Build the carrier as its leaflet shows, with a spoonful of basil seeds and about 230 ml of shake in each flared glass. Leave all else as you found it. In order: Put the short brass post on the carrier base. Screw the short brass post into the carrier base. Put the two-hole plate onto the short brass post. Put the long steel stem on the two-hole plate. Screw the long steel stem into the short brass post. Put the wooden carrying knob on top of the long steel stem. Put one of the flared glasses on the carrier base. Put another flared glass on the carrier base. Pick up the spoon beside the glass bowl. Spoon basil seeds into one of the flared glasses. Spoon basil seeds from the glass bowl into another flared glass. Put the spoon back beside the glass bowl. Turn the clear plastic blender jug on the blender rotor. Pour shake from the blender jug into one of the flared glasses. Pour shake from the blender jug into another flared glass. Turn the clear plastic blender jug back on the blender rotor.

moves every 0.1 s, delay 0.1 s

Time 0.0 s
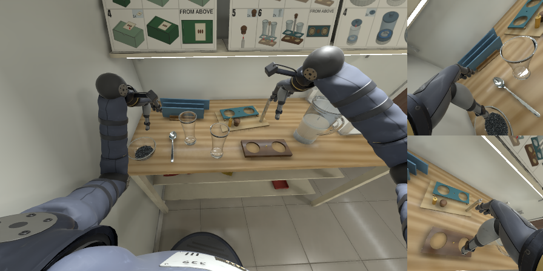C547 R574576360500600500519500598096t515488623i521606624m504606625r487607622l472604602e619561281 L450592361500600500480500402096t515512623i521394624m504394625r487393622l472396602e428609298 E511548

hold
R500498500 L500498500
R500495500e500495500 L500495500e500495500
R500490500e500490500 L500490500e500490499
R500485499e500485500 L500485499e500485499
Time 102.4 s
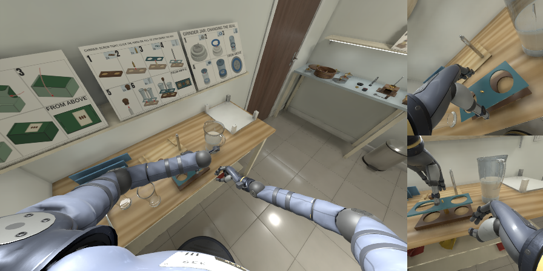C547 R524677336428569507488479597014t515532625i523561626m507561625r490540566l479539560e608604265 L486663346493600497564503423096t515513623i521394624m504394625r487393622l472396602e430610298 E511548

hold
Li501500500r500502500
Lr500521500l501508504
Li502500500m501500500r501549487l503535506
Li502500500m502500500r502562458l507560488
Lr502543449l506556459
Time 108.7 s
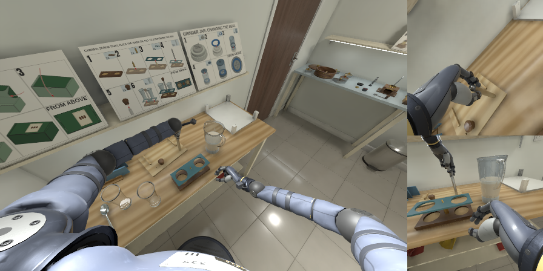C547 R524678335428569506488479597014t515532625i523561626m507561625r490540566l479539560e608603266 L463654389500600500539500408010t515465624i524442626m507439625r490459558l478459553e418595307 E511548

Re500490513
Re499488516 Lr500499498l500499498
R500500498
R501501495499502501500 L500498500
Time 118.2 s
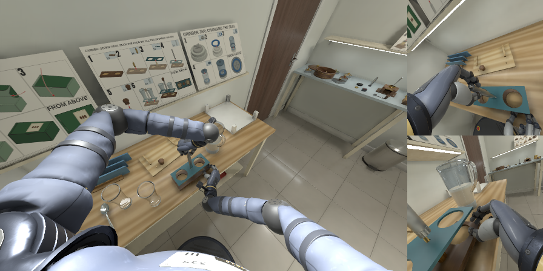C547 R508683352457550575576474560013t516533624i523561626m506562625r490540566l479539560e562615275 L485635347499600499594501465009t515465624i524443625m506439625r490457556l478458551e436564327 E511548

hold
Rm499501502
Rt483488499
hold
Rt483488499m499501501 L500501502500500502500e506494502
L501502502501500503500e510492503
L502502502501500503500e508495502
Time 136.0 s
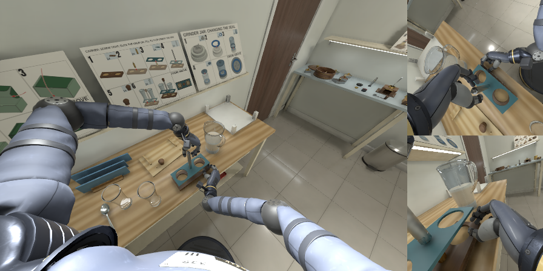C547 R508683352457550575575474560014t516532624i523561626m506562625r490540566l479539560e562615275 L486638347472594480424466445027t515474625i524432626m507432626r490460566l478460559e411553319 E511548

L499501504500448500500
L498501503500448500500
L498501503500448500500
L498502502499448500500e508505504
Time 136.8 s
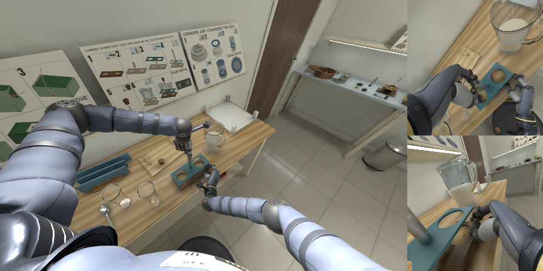C547 R508683352457550575575474560014t516532624i523561626m506562625r490540566l479539560e562615275 L485638347520594472554466423027t515474625i524432626m507432626r490460566l479461560e416558321 E511548

L499502500499448500500e514507505
L500502500499450500500
Rm499496499 L500501501499468500500
L500501501499488500500
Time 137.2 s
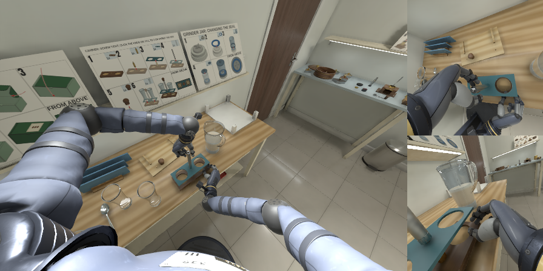C547 R508683352457550575575474560014t516532625i523561626m506561625r490540566l479539560e562615275 L485638347534594492591465479027t515474625i524432626m507432626r490460566l479461560e420562322 E511548

L500501502
L500501503500500500500
Lt500496500i500504500m500505500
Lt500494500i500506500m500506500
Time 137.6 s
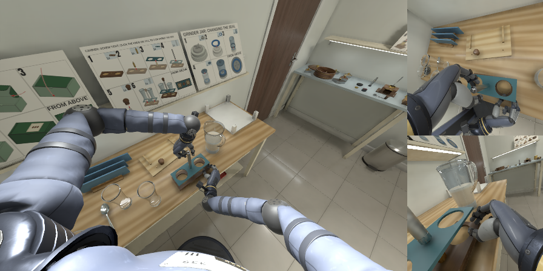C547 R508683352457550575575474560014t516532624i523561626m506561625r490540566l479539560e562615275 L485638347534594494592466483026t515473625i524433626m507432626r490460566l479461560e420562322 E511548

Li500506500m500506500
Rt489495499 Lt499494500i500506500
Lt499495500i500505500m500501499
Lt500496498i499502499m500504498l500500499
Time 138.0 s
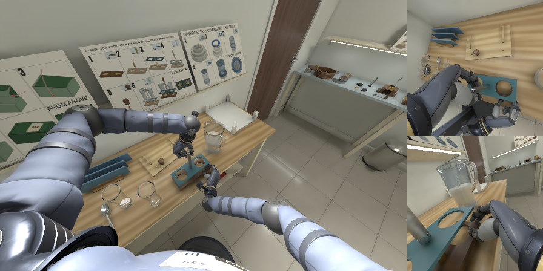C547 R508683352457550575575474560015t516532624i523561626m506561625r490540566l479539560e562615275 L485638347534594494592466483014t515467625i524440626m507436626r490460566l479461560e420562322 E511548

Rt489496500 Lt501491496i499504498m499507497r500500497l500500498
Lt501489496i499505498m499508497l501500497
L501501502500502500500r500500497
Rt489497500 L501501502500519500500m500508497r500500497l501500497
L502501503500540500500t501489497r500500497
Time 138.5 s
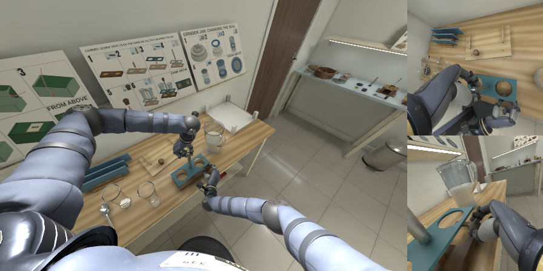C547 R508683352457550575576474560015t516532624i523561626m506561625r490540566l479539560e562615275 L485638347533594493592466479013t515466624i524441625m506437626r490460563l480461557e420561322 E511548

L502501504500550500500m500509497r500500497l500500497e489489497
L502501504500552500500r500500497e489487497
Rt489497500 L503501504500552500500m500508497l500500498e488489496
L503501503500552500500r499499498l500499498
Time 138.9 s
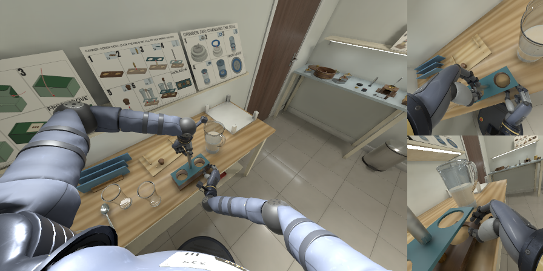C547 R508683352457550575575474560014t516532624i523561626m506562625r490540566l479539560e562615275 L485638347519594472554466423012t516467624i524441625m506437626r491460559l479461554e416557321 E511548

L503501503500551500500r499499498
L503501502499551500500
L503501502499552500500e493492497
L503501502500552499500t499489497r500499499l500499499
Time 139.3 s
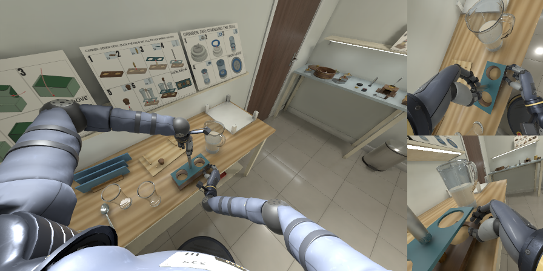C547 R508683352457550575575474560014t516532624i523561626m506562625r490540566l479539560e562615275 L486638347494594466485465407012t516467624i524441625m506437626r490460557l479460552e412554319 E511548

L503501501500552499500t499488496m500508497
L502501501500552500500t500486495i499504498m500508497
L502501501500552500500t500484494i499505498m500509496r500498499l500499499e503496502
L502501501500552500500t500483494
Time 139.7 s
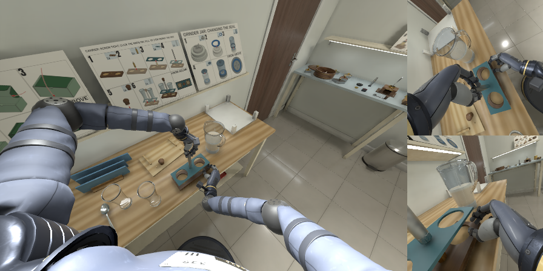C547 R508683352457550575575474560014t516532624i523561626m506562625r490540566l479539560e562615275 L486638347472594480424466444012t516467624i524441625m506438626r490459557l478459551e411553319 E511548

L501500501500552500500
L501500500500552500500
L501501500499552500500
L501501500499550501500t499487496i499504499m500507497e513503506
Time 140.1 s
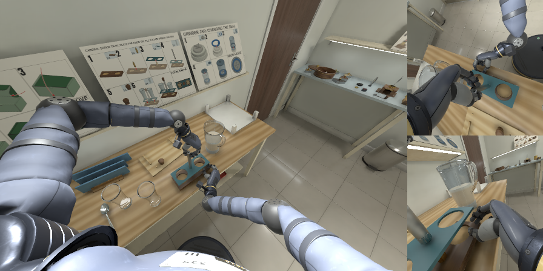C547 R508683352457550575575474560014t516533624i523561626m506562625r490540566l479539560e562615275 L485638347466594505407466513012t516467624i524441625m506438626r490457556l478458551e414555320 E511548

L501500501500533500500t499495499i500502500m500503499
L501500502500513500500t500501500i500499500m500499500
L501501503t499502500i500498500m500497500
L501501503499500501500t499503499i500497499m500495500
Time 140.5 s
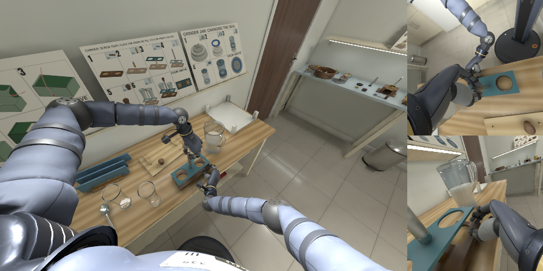C547 R508683352457550575575474560014t516533624i523561626m506562625r490540566l479539560e562615275 L486638347471594518419466547015t517469625i524440625m506437625r490457556l478458551e416555321 E511548

Rt489496500m498495499 Lt499503499i500496499m500495500
Lt499505500i500494500m500496500r500502503l500501501
Lm500498500r500502506l501502505
Rm499495499 L500501502500498500500r500501505l500502504
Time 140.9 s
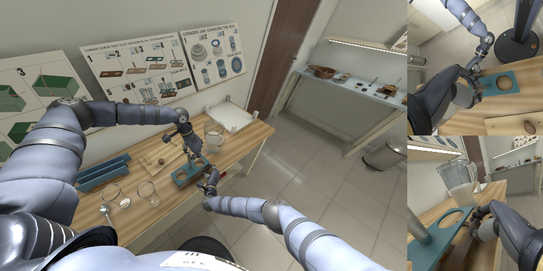C547 R508683352457550575575474560014t516532625i523561626m506562625r490540566l479539560e562615275 L486638347471594517419466547024t516473624i524435625m506432625r490458557l478459551e416555321 E511548

L500501503500481500500t499501500r500500503l501501506
L501501504499460500500t499500500r500500502
L501501505499450500500r500500502l501500504e491493496
L500501505500449500500r500500502l500500502e493491497
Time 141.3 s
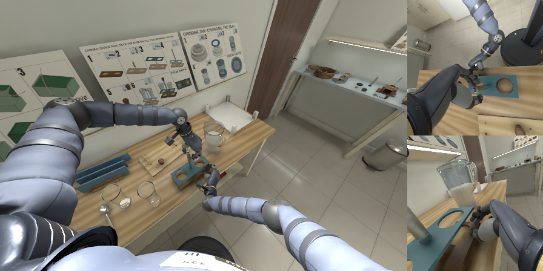C547 R508683352457550575575474560014t516532625i523561626m506562625r490540566l479539560e562615275 L486638347466594505407466513027t515474624i524433625m506432625r490459562l479461558e413554320 E511548

Rm500495499 L500502504500448500500r500500502e493491497
L500502504499448500500r500500502
L499501504499448500500
L498501504500448500500r500500502
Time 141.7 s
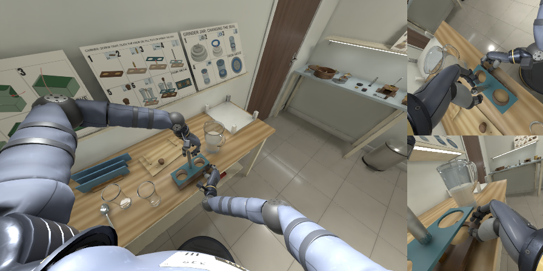C547 R508683352457550575575474560014t517532625i523561626m507562625r490540566l479539560e562615275 L485638347474594477430465438027t515474624i524433625m506432625r490459565l478461559e411552319 E511548

L498501504500448500500r500501501
Rt489496499 L498501503499448500500e504503502
L499501503499448500500
L498501503500448500500
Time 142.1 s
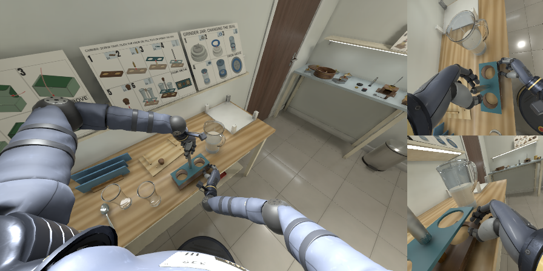C547 R508683352457550575576474560014t517532624i523561626m507561625r490540566l479539560e562615275 L485638347494594466484465408027t515474624i524433625m506432625r490460566l478461559e412554320 E511548

L498502502500448500500e511505505
L498502501500448500500
L498501501499448500500
L498501500499448500500e514509505
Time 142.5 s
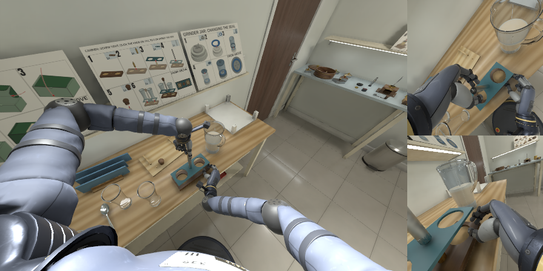C547 R508683352457550575576474560015t517532624i523561626m507561625r490540566l479539560e562615275 L485638347520594472554466423027t515474624i524433625m506432625r490460566l478461559e416557321 E511548

Rt489497500m498495499 L499501500499448501500
L500501500499450500500
L500502500499467500500
Rm499496499
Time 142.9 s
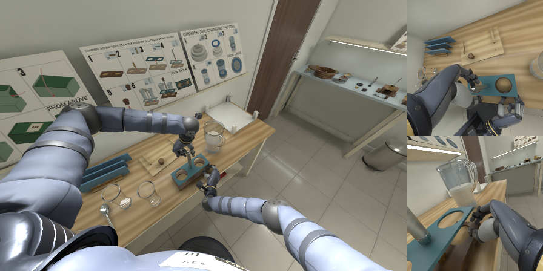C547 R508683352457550575576474560015t516532624i523561626m506561625r490540566l479539560e562615275 L485638347534594492591465479027t515474624i524433625m506432625r490460566l478461559e420561323 E511548

hold
Rt490498500 L500501502500500500500
hold
hold
L500501503t500497500i499502500m500504500
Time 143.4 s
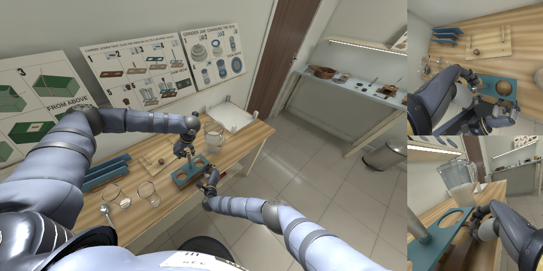C547 R508683352457550575575474560014t516533624i523561626m506562625r490540566l479539560e562615275 L485638347534594494592466483027t515474624i524433625m506432625r490460566l478461559e421561323 E511548

Lt500489500i499510500m500511500
Lt500496499i499501500m500502499
Rm499495499 Lt501491498i499503499m500504498r500499498l501500498
Rt490497500 Lt501489496i499503498m500505497r500500497
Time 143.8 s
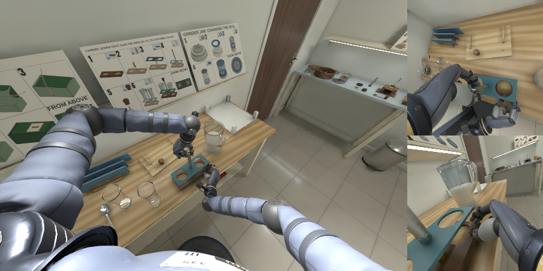C547 R508683352457550575575474560014t516533624i523561626m506562625r490540566l479539560e562615275 L485638347534594494592466483016t515468624i523437625m506436625r490460566l479461559e421561323 E511548

Rt490496500 Ll501500497
L500501502500503500500t501489497i500505499m500507498r500500497
Rm500494499 L501501503500520500500m499508497r500500497l500500498e497493500
L502501505500539500500i500505499r500500497l500500498
